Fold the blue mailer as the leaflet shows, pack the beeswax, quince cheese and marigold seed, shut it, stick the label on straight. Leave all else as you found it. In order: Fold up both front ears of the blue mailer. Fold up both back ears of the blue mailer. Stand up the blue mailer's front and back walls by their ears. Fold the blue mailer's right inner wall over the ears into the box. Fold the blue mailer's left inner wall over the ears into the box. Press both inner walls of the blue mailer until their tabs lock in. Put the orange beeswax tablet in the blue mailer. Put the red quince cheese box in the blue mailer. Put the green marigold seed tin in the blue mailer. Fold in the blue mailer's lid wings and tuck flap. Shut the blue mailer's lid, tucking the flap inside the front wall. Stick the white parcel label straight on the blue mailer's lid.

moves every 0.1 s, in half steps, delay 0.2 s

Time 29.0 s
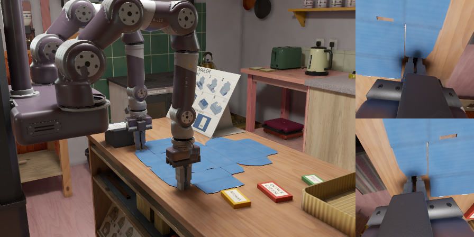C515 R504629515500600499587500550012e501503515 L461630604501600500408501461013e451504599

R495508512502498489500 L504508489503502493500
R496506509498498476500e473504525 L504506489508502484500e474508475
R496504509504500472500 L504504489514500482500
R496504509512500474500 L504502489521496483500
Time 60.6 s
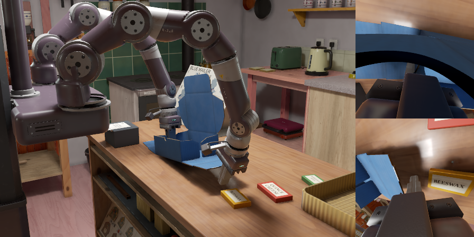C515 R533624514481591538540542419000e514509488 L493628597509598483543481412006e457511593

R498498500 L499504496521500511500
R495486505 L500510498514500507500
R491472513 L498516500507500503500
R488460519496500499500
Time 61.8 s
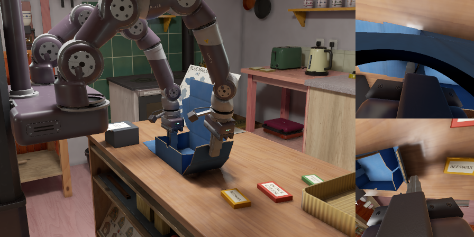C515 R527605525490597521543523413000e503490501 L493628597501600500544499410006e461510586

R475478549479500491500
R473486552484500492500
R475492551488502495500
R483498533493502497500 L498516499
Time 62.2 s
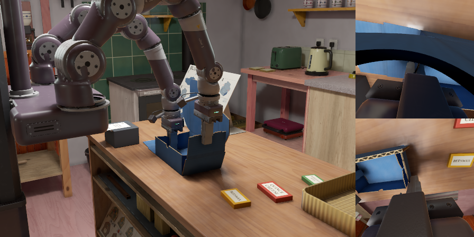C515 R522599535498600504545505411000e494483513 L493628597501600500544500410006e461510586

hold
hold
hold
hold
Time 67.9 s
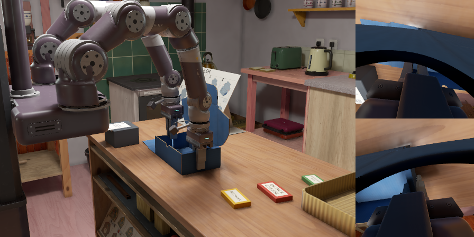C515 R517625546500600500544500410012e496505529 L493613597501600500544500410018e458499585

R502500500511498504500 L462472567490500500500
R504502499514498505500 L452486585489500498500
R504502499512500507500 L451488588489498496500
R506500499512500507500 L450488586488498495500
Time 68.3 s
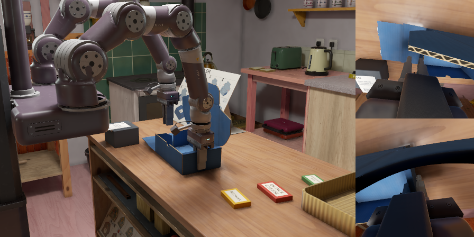C515 R518625546498600505545505411012e497505527 L488604606501600495544495410018e452490589

R505500497514498505500 L450488586488500495500
R505500497514498505500 L450488584490500494500
R506500499514500505500 L452492583490498494500
R501500498509500504500 L461520571487498491500
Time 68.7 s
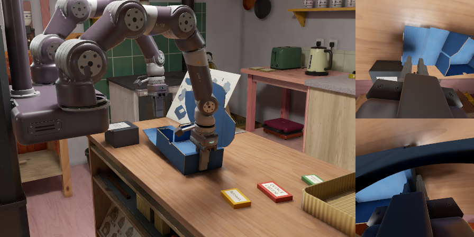C515 R519625546493599514545515412012e499505523 L478601625505599486544485411018e443490603

L476554553485500489500
R500502500 L492580529483500490500
R500502500 L508592506481500490500
L517582484484500492500
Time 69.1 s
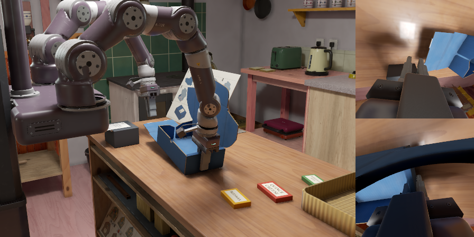C515 R520625546491598519544521413012e501506519 L471607639512596475543472414018e436497616

L521562468488500493500
L523544458492500494500
R497500497500500500500 L522530454495498495500
R498502499491500496500 L513516468
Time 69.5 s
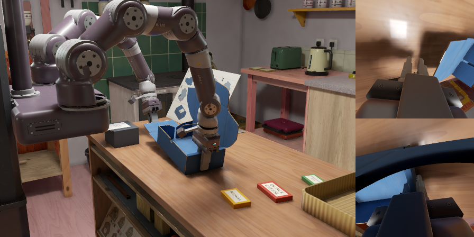C515 R520625546491598518544520413012e501506520 L475622635517592464541460418018e438514622

R498502500482500492500 L503506487500500498500
R497502503479500489500
R495502505479500489500 L500500498
R497508503486500491500 L503488493
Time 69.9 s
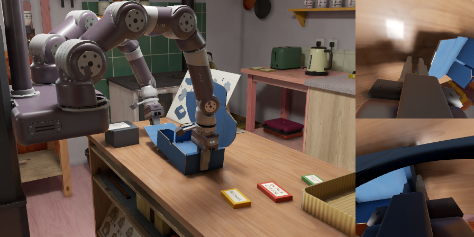C515 R520625546495599509545511411012e500506523 L477625630519591462540458419018e440517620

R500514500492498494500 L505472486
R499514496 L508460480502500501500
L511456477507500504500
L514452472512500507500
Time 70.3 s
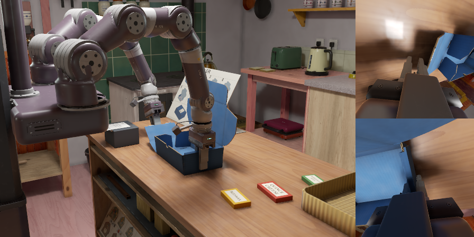C515 R519626547500600500545500411012e497506528 L478621629520591463540458419018e440514619

L515450468514500509500
L516452465517500510500
L518456463519500510500
L521462460521500511500
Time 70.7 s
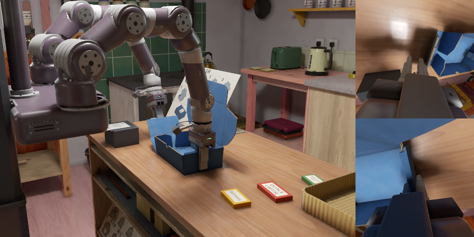C515 R519626547500600500545500411012e497506528 L480611623515595472543468415018e442502612

L522466456524500513500
L524470453524500513500
L523474451521500511500
L524482447516500508500
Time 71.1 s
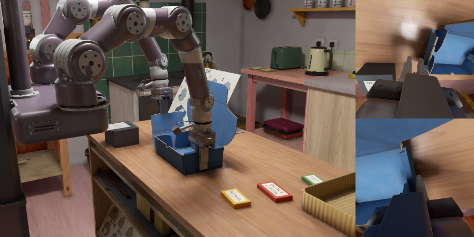C515 R519626547500600500545500411012e497506529 L485603615506599488545487412018e446491600

L524490447512500505500
L518496465507500503500
hold
hold
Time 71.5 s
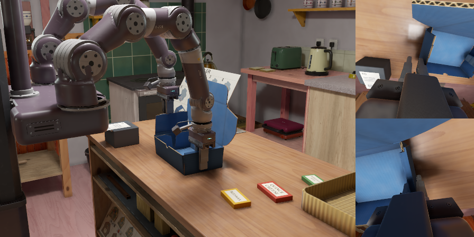C515 R520626547500600500546500411012e497506529 L490599604501600500545500411018e450487588

hold
L504506489498500500530
L508510482
L511512477
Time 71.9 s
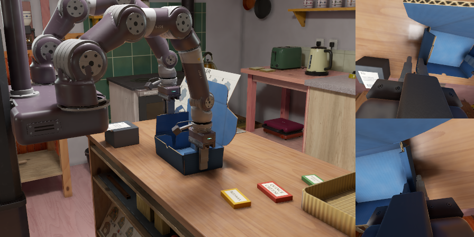C515 R520626547500600500545500411012e497506529 L490599604501600500545500411018e451486587

L513514476
L512518474
L514524474
L513532476500498500500
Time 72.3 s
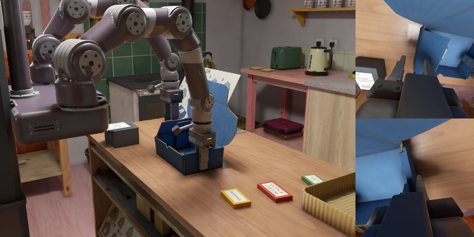C515 R520626547500600500545500411012e497506529 L493601599500600500545500411048e453488585

L509538479
L505542486
L503544493
L500546500
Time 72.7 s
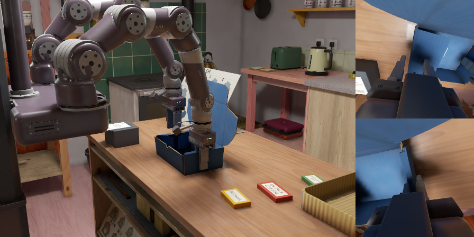C515 R520626547500600500545500411012e497506529 L495608595500600500546500411048e457493583

L497546505
L495550505
L494550508
L496546507
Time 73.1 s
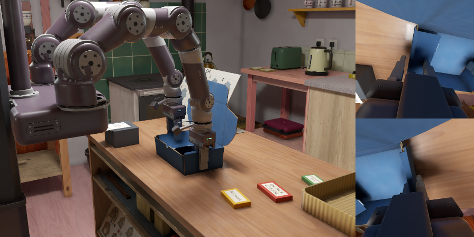C515 R520626547500600500545500411012e497506529 L495617595500600499546499411048e459500584

L495542505
L497528503
hold
hold
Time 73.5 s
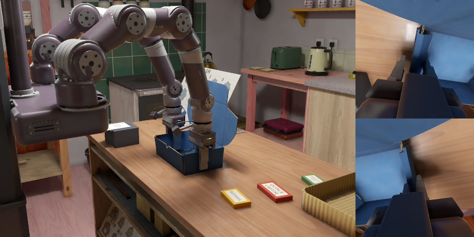C515 R520626547500600500545500411012e497506529 L494626596500600499546499411048e461507586

hold
L500498502500500500461
L499496502
hold
hold
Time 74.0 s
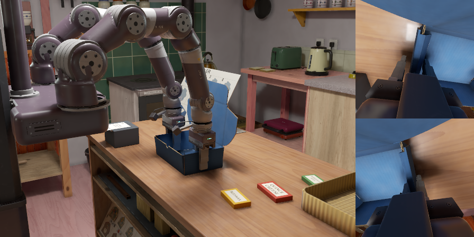C515 R520626547500600500545500411012e497506529 L494626597500600499546499411030e462508586

L500502502504500501500
hold
hold
hold
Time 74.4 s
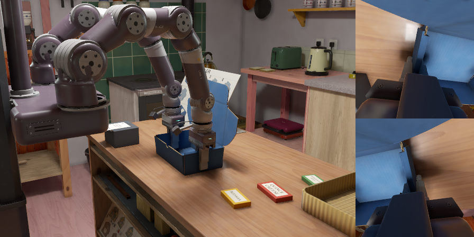C515 R520626547500600501545501411012e497506528 L494625597501600498545498411016e461508586

R502510501507500488510 L502502501508500490510
R507506503516498480504 L507502504511500477500
R509502504521498475500 L507502504513500470500
R509494502520498473500 L505498505513500470500
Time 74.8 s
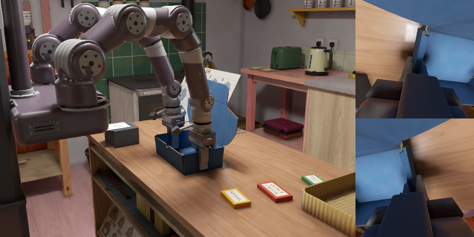C515 R520626547502600503545501411021e497505528 L494625597504600500545498411018e461507586

R507492503520498473500 L503498503513500470500
R505492503518500473500 L503498505514500472491
R507494503514502472500 L506498507514500472500
R508496500509502469500 L506498507516498474500
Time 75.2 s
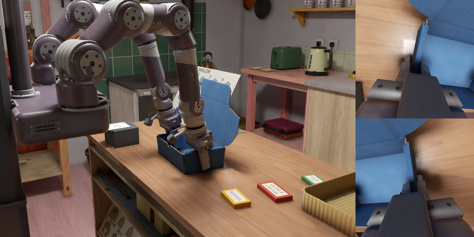C515 R522625548521596517547505412017e495504527 L496625598525596509545496411026e458505584

R508496500507502470500 L504498507519498475500
R506498499508504471500 L502498508517498477500
R503502497504504481500 L499504504511498485500
R501508496 L499510502
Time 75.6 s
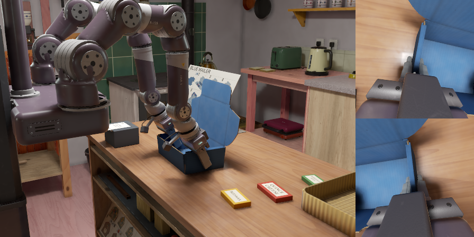C515 R524624549541588524547502412017e492505529 L498624599544588520545498411017e457506582

R501516496 L499516502
R499524496 L498524500
R499532496 L498530500500500502500
R499538496 L498536500
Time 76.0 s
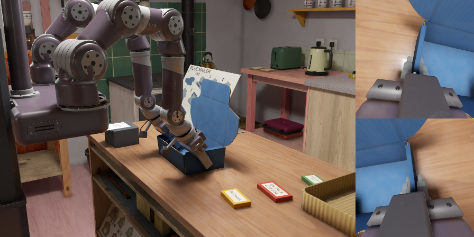C515 R524624549549584525545500411017e491508530 L498625600549583524545499411017e457509582

R500544498 L498542500
R500550498 L500548500
L500548500
R502546500
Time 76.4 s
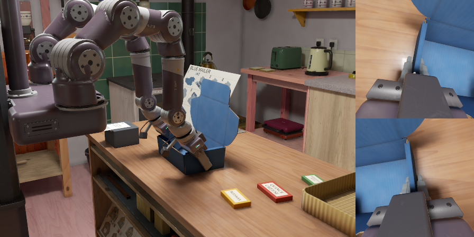C515 R524626549547585525545501411017e492509530 L498626600548584523545499411017e458510582

L502544501
R504540501 L504540501
R504522501 L505522503
R509506502 L507504504
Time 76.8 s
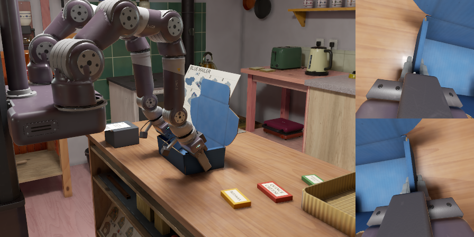C515 R523626549544587524546501411016e492509530 L498627599546586522545499411017e458510583

R528502516505500486500 L526502516
R551504531 L550504529
R569512541504498491500 L567510540504498493500
R567514540 L563514539
